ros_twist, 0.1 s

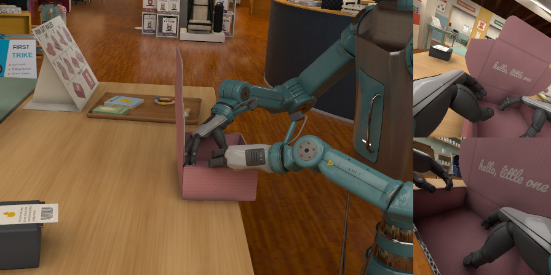R 512 -23 799, -14 42 -90, 91 42 6, 80, tips 18 0 125, 21 96 126, 5 95 125. L 481 113 875, 31 -85 -42, -94 -34 -1, 31, tips 15 -23 125, 21 -70 125, 5 -70 125. Base. Camera 578 1314 1310, -4 -95 -31, -100 2 6

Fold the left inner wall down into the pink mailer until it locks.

right_twist: {linear: {x: 0.000, y: 0.000, z: 0.000}, angular: {x: 0.00, y: 0.00, z: 0.00}}
right_gripper: {position: 0.084}
right_thumb: {thumb_x: 0.000, thumb_y: 0.000, thumb_z: 0.000}
right_index: {index_x: 0.000, index_y: 0.000, index_z: 0.000}
right_middle: {middle_x: 0.000, middle_y: 0.000, middle_z: 0.000}
left_twist: {linear: {x: 0.000, y: -0.003, z: -0.039}, angular: {x: 0.00, y: 0.00, z: 0.00}}
left_gripper: {position: 0.031}
left_thumb: {thumb_x: 0.000, thumb_y: 0.000, thumb_z: 0.000}
left_index: {index_x: 0.000, index_y: 0.000, index_z: 0.000}
left_middle: {middle_x: 0.000, middle_y: 0.000, middle_z: 0.000}
cmd_vel: {linear: {x: 0.000, y: 0.000}, angular: {z: 0.00}}
